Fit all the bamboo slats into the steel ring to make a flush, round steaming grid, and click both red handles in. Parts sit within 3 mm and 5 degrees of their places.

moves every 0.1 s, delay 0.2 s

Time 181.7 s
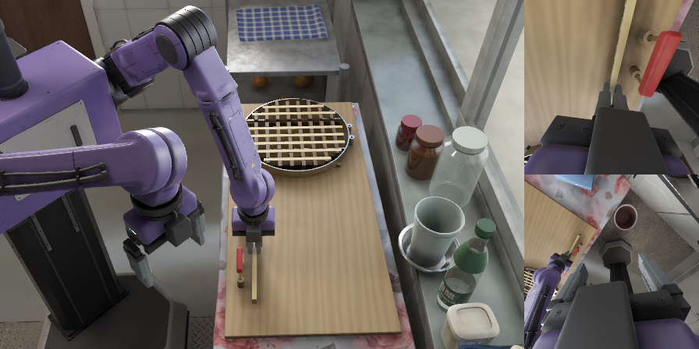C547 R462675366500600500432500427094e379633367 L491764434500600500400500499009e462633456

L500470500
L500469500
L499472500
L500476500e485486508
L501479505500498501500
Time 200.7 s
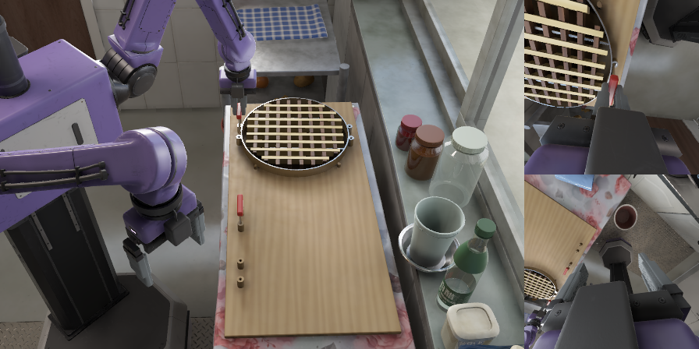C547 R462675366500600500432500427094e378633366 L479742535498600506400498501013e453614499

hold
hold
hold
hold
L500500497
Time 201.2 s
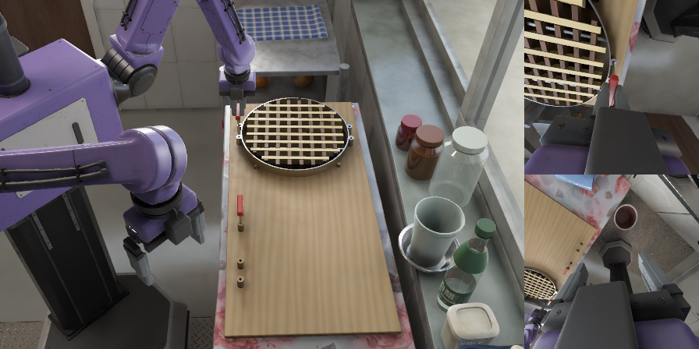C547 R462675367500600500432500427094e378633366 L479743536497600508400497501013e455615497

L500500496
hold
L500500496
hold
hold
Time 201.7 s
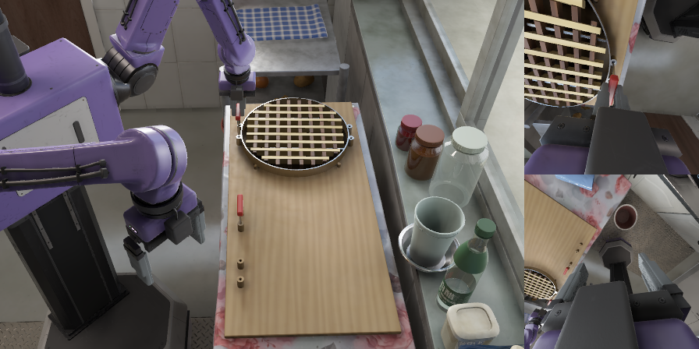C547 R462675367500600500432500427094e378633365 L479743535497600509400497501013e455614496

hold
L500502499500501500500
L501505499
L501508499
L501510499
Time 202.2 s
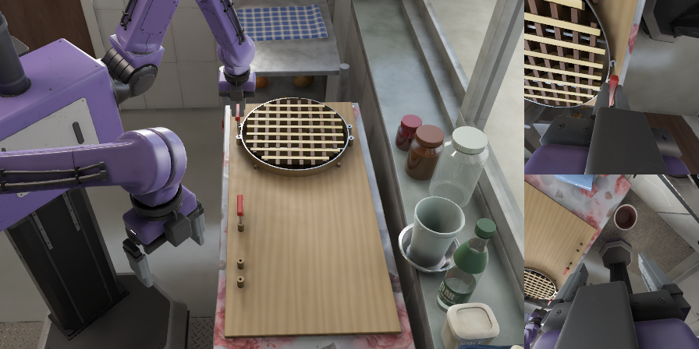C547 R462675366500600500431500427094e378633365 L479744535497600509400497502013e455615497

L500511499
L500511499
L500508499
hold
hold
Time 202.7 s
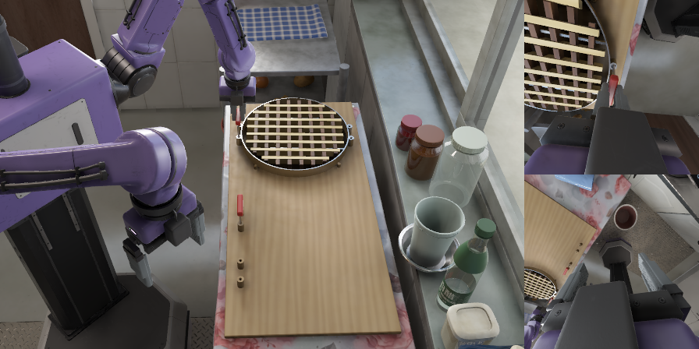C547 R462675366500600500432500427094e378633366 L479748535497600509400497502013e459617501

hold
hold
L500507498
L500513498
L500515498
